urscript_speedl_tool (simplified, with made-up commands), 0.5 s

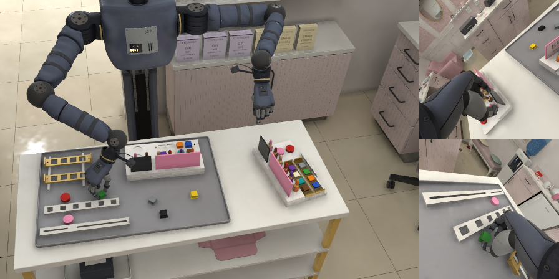R -331 1441 1140, 0 100 1, -72 1 -70, 9, tips 15 30 125, 15 65 125, 6 44 74, -10 40 66, -21 39 59. L 243 1270 1393, 0 100 -1, -12 1 99, 21, tips 15 -22 124, 15 -72 125, 6 -44 74, -10 -40 66, -21 -39 60. Base. Camera 1468, 3 71 70, 100 -5 0

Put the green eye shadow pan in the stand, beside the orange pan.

right: speedl(in_tool([-0.001, -0.027, -0.133, -0.02, -0.01, -0.12]), a=5)
right: rq_move(255)
right: set_thumb([0.000, 0.010, -0.003])
right: set_index([0.002, -0.008, -0.002])
right: set_middle([0.000, 0.000, -0.007])
right: set_ring([0.000, 0.000, -0.009])
right: set_little([-0.001, 0.002, -0.006])
left: speedl(in_tool([0.000, 0.000, 0.000, 0.00, 0.00, 0.00]), a=5)
left: rq_move(199)
left: set_thumb([0.000, 0.000, 0.000])
left: set_index([0.000, 0.000, 0.000])
left: set_middle([0.000, 0.000, 0.000])
left: set_ring([0.000, 0.000, 0.000])
left: set_little([0.000, 0.000, 0.000])
set_base([0.000, 0.000, 0.000])
